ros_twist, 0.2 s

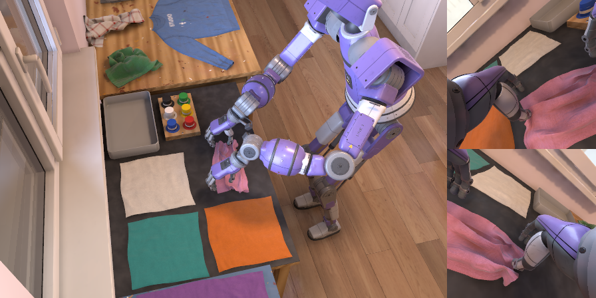R 541 -10 25, -3 0 -100, 98 -21 -3, 46, tips 15 16 124, 21 77 125, 4 77 125, -13 79 122. L 587 169 26, -3 0 -100, -99 12 3, 47, tips 15 -16 124, 21 -78 125, 4 -78 125, -12 -79 122. Base. Camera 840 1077 1392, -17 -60 -78, -96 28 -1

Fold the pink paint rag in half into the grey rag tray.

right_twist: {linear: {x: 0.000, y: 0.000, z: -0.061}, angular: {x: 0.00, y: 0.00, z: 0.00}}
right_gripper: {position: 0.047}
right_thumb: {thumb_x: 0.000, thumb_y: 0.000, thumb_z: 0.000}
right_index: {index_x: 0.000, index_y: 0.000, index_z: 0.000}
right_middle: {middle_x: 0.000, middle_y: 0.000, middle_z: 0.000}
right_ring: {ring_x: 0.000, ring_y: 0.000, ring_z: 0.000}
left_twist: {linear: {x: 0.003, y: 0.000, z: -0.057}, angular: {x: 0.00, y: 0.00, z: 0.00}}
left_gripper: {position: 0.047}
left_thumb: {thumb_x: 0.000, thumb_y: 0.000, thumb_z: 0.000}
left_index: {index_x: 0.000, index_y: 0.000, index_z: 0.000}
left_middle: {middle_x: 0.000, middle_y: 0.000, middle_z: 0.000}
left_ring: {ring_x: 0.000, ring_y: 0.000, ring_z: 0.000}
cmd_vel: {linear: {x: 0.000, y: 0.000}, angular: {z: 0.00}}
